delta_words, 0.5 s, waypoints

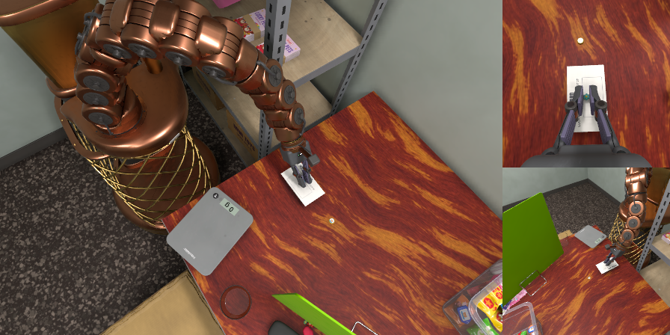R 162 855 315, 32 80 -51, -84 -1 -54, 10. Camera 914, 0 92 38, 100 0 0

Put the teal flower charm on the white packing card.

R right 1 down 8 tipaway 0 close 2
